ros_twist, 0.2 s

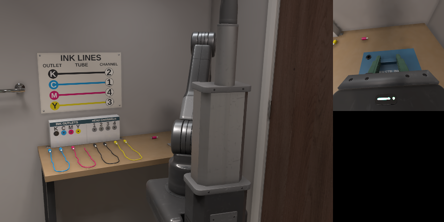R 614 -217 76, 84 13 -53, 15 -99 0, 43. Base. Camera -938 379 569, 93 -28 -23, -28 -96 2

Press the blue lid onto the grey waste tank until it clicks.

twist: {linear: {x: 0.001, y: 0.000, z: -0.026}, angular: {x: 0.00, y: 0.00, z: 0.00}}
gripper: {position: 0.033}
cmd_vel: {linear: {x: 0.000, y: 0.000}, angular: {z: 0.00}}
